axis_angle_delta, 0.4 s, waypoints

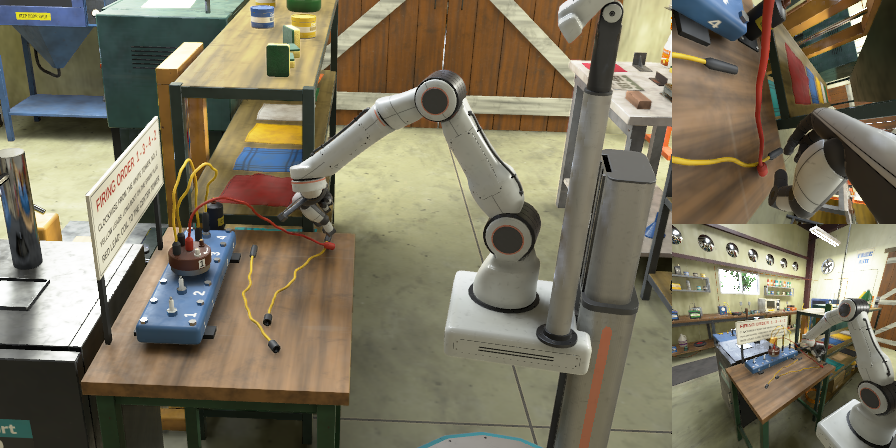R 575 -259 71, -40 -35 -85, 65 -76 0, 16, tips 24 40 155, 24 93 157, 9 62 105, -14 57 94, -30 56 84. Base. Camera 121 1640 1007, 20 -88 -43, -97 -23 2

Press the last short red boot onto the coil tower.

position: -1.1 -0.7 -5.1; rotation: 0.34 -0.49 0.80 5.5; gripper: 1.6; thumb: 0.0 0.0 0.0; index: 0.0 -0.1 0.0; middle: 0.0 0.0 0.0; ring: 0.0 0.0 -0.1; little: 0.0 -0.1 -0.1
base: 0.0 0.0 0.0
